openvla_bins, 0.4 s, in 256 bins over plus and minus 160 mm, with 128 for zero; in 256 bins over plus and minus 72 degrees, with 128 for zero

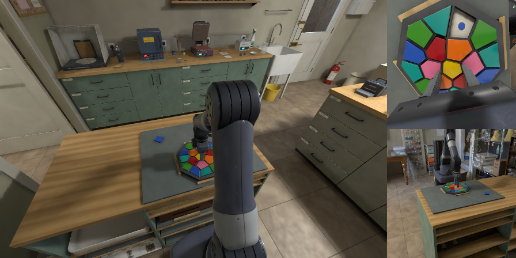R 36 135 793, 0 75 66, 22 65 -73, 52. Base. Camera 1532, 0 -75 -66

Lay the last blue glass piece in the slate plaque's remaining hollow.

100 106 130 128 117 118 121 128 128 128
